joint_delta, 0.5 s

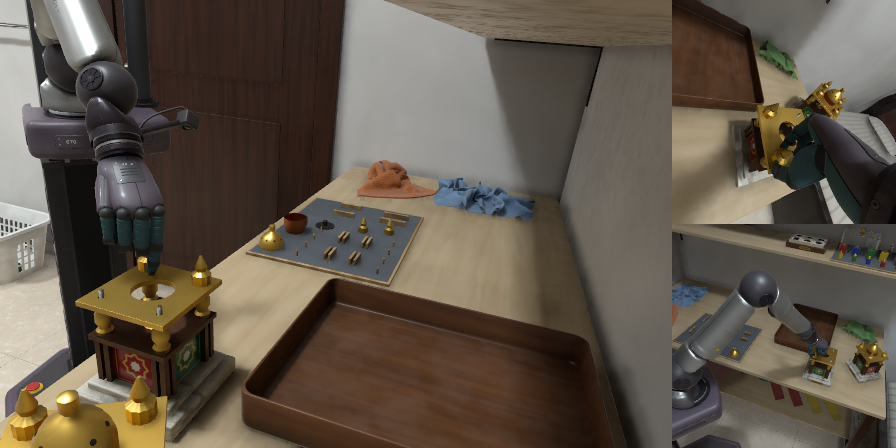R joints 14 42 18 97 -62 10 54, 640 7 169, 0 0 -100, 100 0 0, 13, tips 15 28 125, 15 67 126, 7 45 70, -10 40 63, -21 41 56. Torso joints 735. Camera 1263 -113 472, -77 52 -37, 53 84 8

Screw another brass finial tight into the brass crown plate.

R500500501500500501500490t486508500i515492500m500500499r500500500l500500500
